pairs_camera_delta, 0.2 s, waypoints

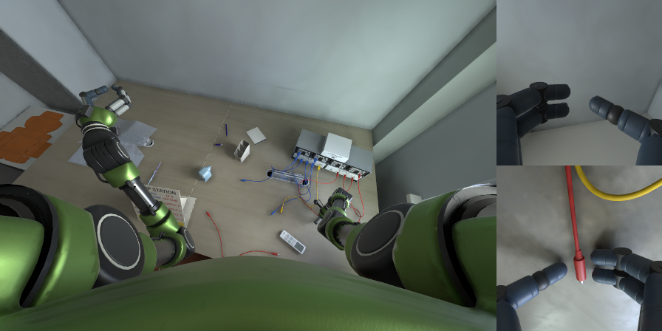R 441 319 1023, 5 52 85, 74 -60 32, 25, tips 0 -22 129, 12 20 130, -12 21 130. L -422 -242 514, 9 -93 35, -99 -12 -6, 20, tips 0 19 129, 12 -18 130, -12 -18 130. Base. Head 0 62. Camera 1805, 0 -47 -88

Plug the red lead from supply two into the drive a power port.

R: position x=+0 y=+1 z=+1 rotation rx=+0.7 ry=+0.3 rz=-0.6 grip=-5 thumb thumb_x=+0 thumb_y=+3 thumb_z=+0 index index_x=+0 index_y=-4 index_z=+0 middle middle_x=+0 middle_y=-4 middle_z=+0 | L: position x=+0 y=+0 z=+0 rotation rx=+0.1 ry=-0.1 rz=+0.0 thumb thumb_x=+0 thumb_y=+0 thumb_z=+0 index index_x=+0 index_y=+0 index_z=+0 middle middle_x=+0 middle_y=+0 middle_z=+0 | base forward=+0 left=-1 turn_left=+0.0 | head pan=-0.1 tilt=+0.0
